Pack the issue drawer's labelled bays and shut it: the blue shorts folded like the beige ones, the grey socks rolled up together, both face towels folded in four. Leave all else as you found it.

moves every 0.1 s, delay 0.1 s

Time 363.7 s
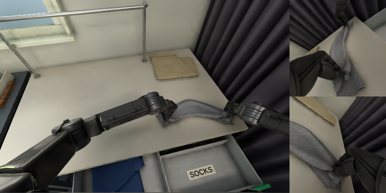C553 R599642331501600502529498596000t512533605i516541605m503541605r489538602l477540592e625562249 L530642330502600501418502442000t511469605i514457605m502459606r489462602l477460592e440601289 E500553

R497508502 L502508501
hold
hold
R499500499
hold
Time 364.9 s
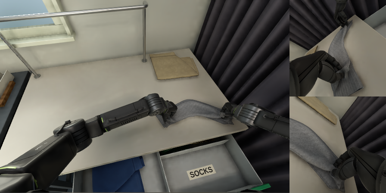C553 R599645331501600502529498596016t512525604i517552606m503556606r488555603l475559593e625564251 L530645330501600501418502442017t512475604i517446606m503445605r488443604l475442593e441602288 E500553

Rt500490499i500511497m500507499l501502499 L497500498t500510499i500490498m501491499
Ri500506499m500502501 L497500498t500507499i500498500m500498500
R500500498t500501500i500503501m500501500r500499500l500499500 L497500498t501500500i500500501m500499501r500500501l500501500
Rt501511500i500496502m500498500 L497500498t501490500i500504501m500502501r500501500
Rt501518498i500492501m500497499 L497500498t501483499i500506500m500503500
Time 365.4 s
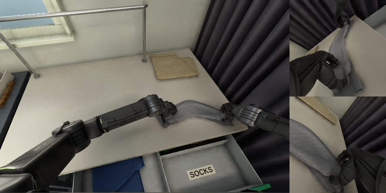C553 R599645331500600502529498596043t512512603i517570603m503565605r490562602l477564592e625564250 L530645330502600502418503442044t513489603i518433605m504433605r489437602l476435592e440602288 E500553

R501499499501500499500t501518497i500491500m500496499 Lt501483498i500508500m500504500
Ri500493500l500499500 L498500498t500488498m500504499r500501500l500501500
R501499499t500504500m500497500r500498500l500498500 L498500498500500499500t500495500i500504500m500504500r500503500l500503500
Rt500498501i500499500m500498501r500497500l500497500 Lt499500501r500505500l500504500
Rt499496502r500496500l500496500 L498499498t499503501m500502500r500505500l500505500
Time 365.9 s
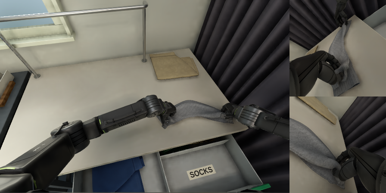C553 R600645331501600503529497596016t514531601i517559605m503561604r490560602l477562592e625564250 L529645329502600502418503442019t514470602i518440605m504438605r489439602l476437592e439602287 E500553

Rt499496502 Lm500502500r500504500
R499500499t499496501i500501500 Lt500503501i499500500l500503500
Rr500499500l500498500 Lt500503501i500499500
Rt500498501i500501501r500499500 Lt500503501
Rt500498501
hold
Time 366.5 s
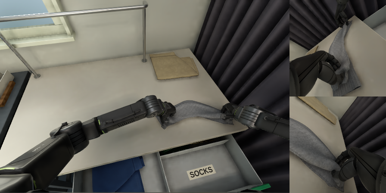C553 R600645331501600503529497596021t513526604i517561605m503559605r490556602l477557592e625564250 L529645329503600502418503442022t513475604i518441605m504440605r489444602l476443592e438603287 E500553

Rm500499500r500499500 Lt500502500
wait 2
L499501499
R497500499 L498501499
R493500499500499500500 L493501497501499500500
R486500500500498500500 L487501495501498500500
R477500501500496500500l500499500e497505508 L477501491500496500500t500502501
R468500502500494500500e496507511 L469501488500494500500
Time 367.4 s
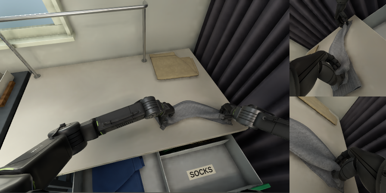C553 R597645331501600503528497596021t513526604i517560605m503559605r490555602l477557592e625565250 L526645329503600502419504441023t513476603i518440605m504440605r489444602l476443592e437603286 E500553

R461500503500493500500 L462501485500493500500
R457500503500492500500 L458501484500492500500
R456500503500492500500 L458501483500492500500
R456500503500492500500 L459501484500492500500
R457500503500492500500 L460501484499492501500
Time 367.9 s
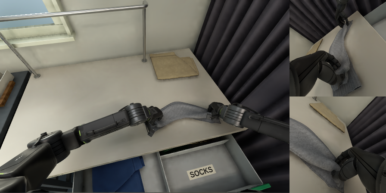C553 R582645332501600503518497598021t512526604i517560605m503559605r490555602l477556592e622569255 L511645323503600503426504433023t513476604i518440605m504440605r489444602l476443592e424605280 E500553

R457500503501492500500 L459501484499492501500
R456500502501492500500 L459501484499492501500e465493479
R455500502500492500500 L458501484500492500500e464491478
R454500502500492500500 L459501483500493500500
R453500503500492500500 L459501483500493500500
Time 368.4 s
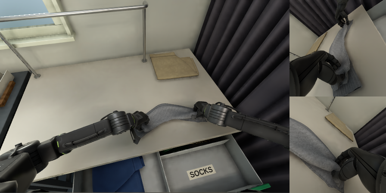C553 R564645334500600503507497600021t512526604i517560605m503559605r490555602l477556592e618576262 L495645317503600503434504425023t513476604i518440605m504440605r489444602l476443592e410604271 E500553

R453500502500492500500 L459501483500493500500
R453500502500492500500e479515522 L458501484500492500500
R453500502500492501500e478514522 L458501484500492500500
R453500502500493501500e477514522 L459501484500492501500
R454500502500493500500 L461501484499492501500
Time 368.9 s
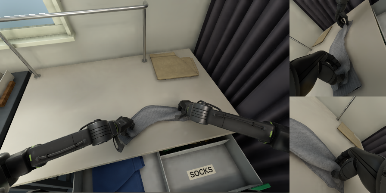C553 R545645335500600503495497600022t512525604i517560605m503559605r490555602l477556592e610582270 L478645311503600503442504419023t513476604i518440605m504440605r489444602l476443592e396599260 E500553

R455500501501493500500 L462501484499493501500
R456500501501493500500 L463501485500493500500
R457500501500493500500 L463501485500493500500
R458500501500493500500 L464501485500493500500
R459500500500493500500e473509517 L465501485500494500500
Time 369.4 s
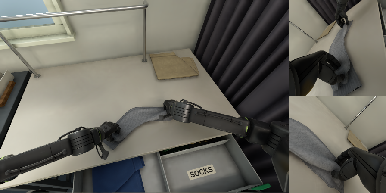C553 R527645336500600503485497599022t512525604i517560605m503559605r490555602l477556592e599589279 L463645305502600503451504413023t513476604i518440605m504440605r489444602l476443592e385590250 E500553

R459500500500494501500e473507517 L466501486500494500500
R462500500500494501500 L469501487500494500500
R473500500 L478501491
hold
R495500499501499500500
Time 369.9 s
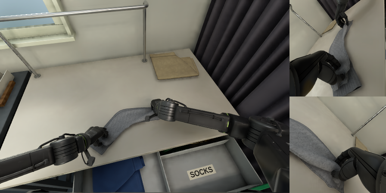C553 R512645337499600503478497597022t512525604i517560605m503559605r490555602l477556592e589592285 L451645300502600503458504409023t513476604i518440605m504440605r489444602l476443592e378579243 E500553

hold
hold
hold
hold
R501495499 L500495499
R501489499501500500500 L500490499501500500500
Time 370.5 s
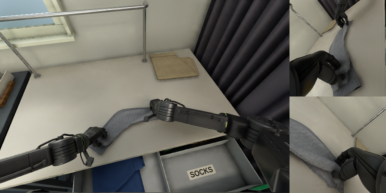C553 R511645336499600504477496597022t512525604i517561605m503559605r490555602l477556592e588592285 L451645300502600503458504409023t513476604i518440605m504440605r489444602l476443592e377578243 E500553

R501484498503500501500 L500486500
R502482498504500501500 L501485501
R506482498504500501500 L501486501502500500500t500508500i500496500m500496500r500492500l501492500
R511482497504500501500t500494501i500499500m500501501r500505500l500506500 L501487502502500499500
R520482496505500501500t500491501i500502500m500504501r500507500l500508500 L501488502502500499500r500493500l500493499
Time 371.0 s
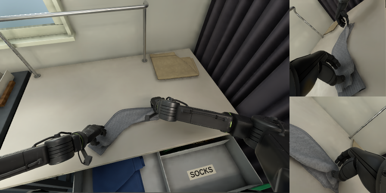C553 R512639336498600508477492597022t513525604i517561606m503559605r490555602l477556592e590591285 L451640300502600505458505409030t513481605i518438605m504438605r489440602l477439592e376575243 E500553

R530482495506500502500t500492500m500504500r500507500l500507500 L502488502502501499500
R540483493507500502500e538483478 L502489502502502499500
R548483492508500502500e543478472 L502490502502502499500
R555483490508500502500e547473465 L502491503502502499500
R557483490508500502500e547470460 L502492503503502499500
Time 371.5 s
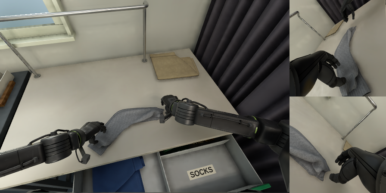C553 R527631334496598517477482596034t513516605i517562606m503563605r490563602l477564592e603585278 L451635302504600507457508410036t513485604i518436605m504436605r489436602l477434591e375573243 E500553

R543488492506500501500 L502494502
R524493495
hold
hold
hold
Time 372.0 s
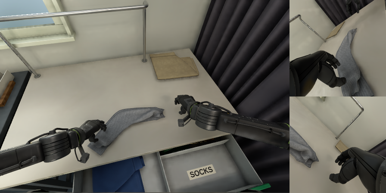C553 R540628332495597523478476594034t513516604i517563606m503563605r490563602l477564592e615577267 L452634303505599510455511411036t513485604i518436605m504436605r489436602l477434591e375572244 E500553

hold
hold
hold
R501500499 L501500499
hold
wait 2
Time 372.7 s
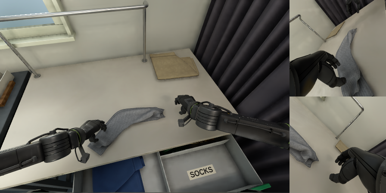C553 R540628332495597523478476595034t513516604i517563606m503563605r490563602l477564592e615577267 L452634303505599510455511411036t513485604i518436605m504436605r489436602l477434591e375572243 E500553

R508498495502497501500 L511494507499506500500t500503500i500497500m500497500r500497500l500497500
R515497492504494501500 L521489515499513501500t500504500i500496500m500496500r500496500l500496500
R521496489505492502500 L529486522499518501500
R522496488505491502500 L533487523499519501500
R521496487505491502500 L535488523499519501500
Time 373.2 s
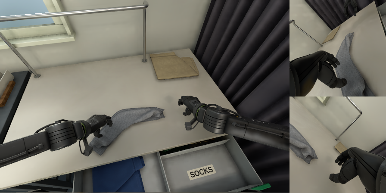C553 R545627330492596527472472592034t513516604i517563606m503563605r490563602l477564592e619574262 L458631308505600508443509418043t513488604i518433605m504433605r489432602l477431591e377576248 E500553

R520496487505491502500 L535490523499519501500
R519497487504491502500 L536492522499519501500
R518497487504491502500 L537493521499518501500e526513541
R516498488504492502500 L539495520499518501500
R515498488504492502500 L540496520499517501500
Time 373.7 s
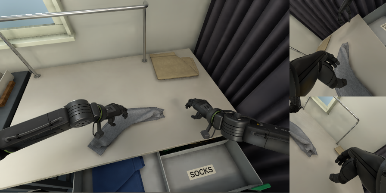C553 R552625325485594532461465585034t513516604i517563606m503563605r490563602l477564592e625565252 L473628317505600504423506436044t513489604i518433605m504432605r489432602l477430591e386584264 E500553

R514499488504493502500 L541499519499517501500
R513499487504493502500 L542500519499517502500
R512500488504493502500 L543503518499517502500
R511500487503493502500 L544505517499516502500
R510500488503493502500 L545507516500516502500
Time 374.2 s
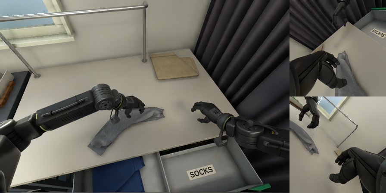C553 R558625321479591536454459579035t513516604i517563606m503563605r490563602l477564592e627559245 L491628325503600501410503457044t513489604i518433605m504432605r489432602l477430591e400588280 E500553

R510500487503493502500 L547509516500516502500
R509500487503493502500 L548511515500515502500
R508500487502493502500 L549513514500515503500
R506500487502494501500 L550515514500515503500
R505500488502494501500 L549516512500514503500
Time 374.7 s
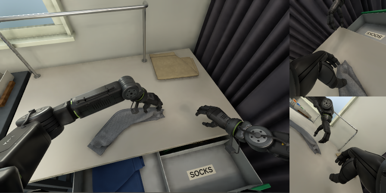C553 R561625316473589537448455572035t513516604i517563606m503563605r490563602l477564592e628554240 L510633332499600499402499478044t513489604i518433605m504432605r489432602l477430591e420590293 E500553

R503500491 L535511509500510502500
hold
R498499497500499501500 L505502501
L500500499501500499500
L499500499
